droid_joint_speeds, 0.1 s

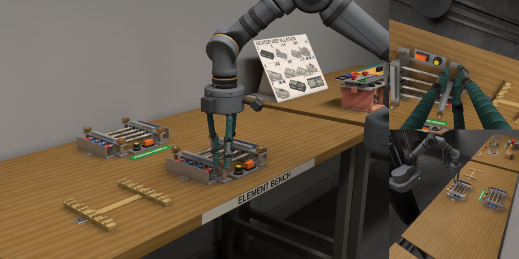R joints -90 61 44 87 -16 58 -45, 434 358 59, 0 -1 -100, -85 52 0, 25. Torso joints 739. Base. Camera -287 1232 487, 66 -70 -29, -73 -68 -1

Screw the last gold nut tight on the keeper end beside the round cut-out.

[-0.27, 0.33, 0.18, -0.35, -0.02, 0.23, 1.96, 0.85, 0.003, 0.000, 0.000, 0.00]
